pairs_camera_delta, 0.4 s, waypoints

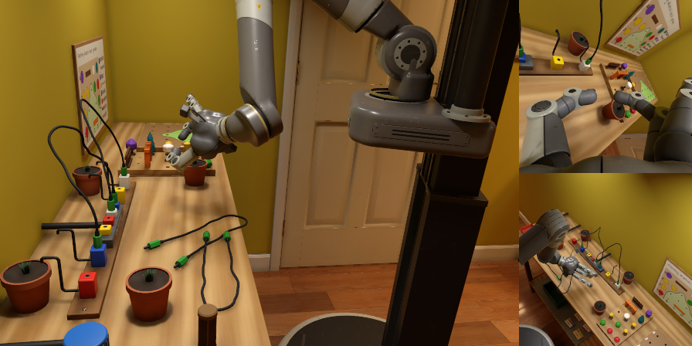R -204 -71 1053, -73 12 67, 30 -83 48, 26, tips 0 -26 158, 30 125 157, 0 24 160, -30 125 157. Camera 481, 6 -93 -35

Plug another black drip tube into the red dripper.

position x=+37 y=+8 z=-27 rotation rx=+6.9 ry=-2.9 rz=-24.9 grip=-1 thumb thumb_x=+0 thumb_y=+0 thumb_z=+0 index index_x=+0 index_y=-1 index_z=+0 middle middle_x=+0 middle_y=+0 middle_z=+0 ring ring_x=+0 ring_y=-1 ring_z=+0
